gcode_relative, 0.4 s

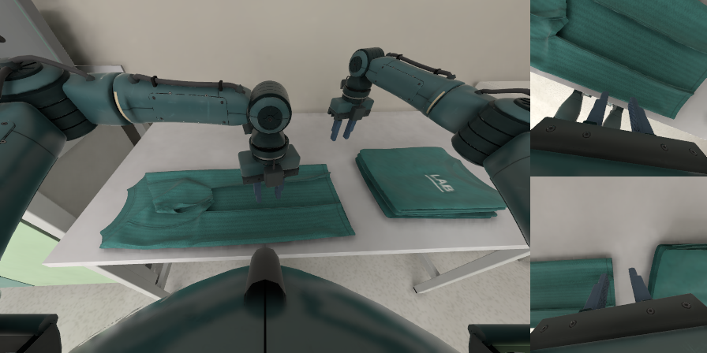R 619 -249 135, 0 0 -100, 24 -97 0, 36. L 370 -8 135, 0 0 -100, 24 -97 0, 36. Base. Head 0 46. Camera 110 0 463, 70 0 -72, 0 -100 0

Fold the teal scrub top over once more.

T1 G91 G1 X-3.1 Y4.5 Z-7.9 A0.0 B0.0 C-1.4 S36.1
T2 G91 G1 X-0.9 Y-31.2 Z-0.9 A0.0 B0.0 C-1.4 S35.7
